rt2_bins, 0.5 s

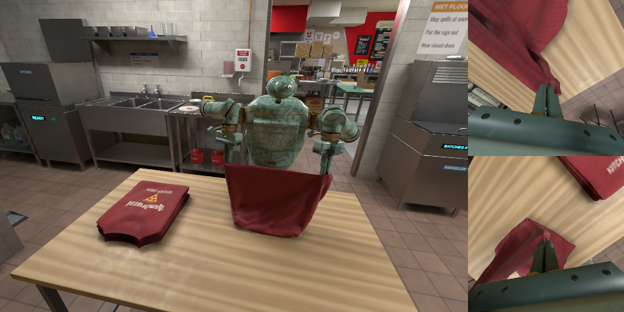R 642 -195 1059, 16 0 -99, -53 -84 -9, 2. L 650 196 1059, 17 1 -99, -52 85 -8, 4. Base. Camera 1431 -27 1467, -89 -16 -43, -19 98 2

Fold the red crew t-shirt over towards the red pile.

0 129 125 128 128 127 126 253 130 130 128 128 127 130 246 128 128 128
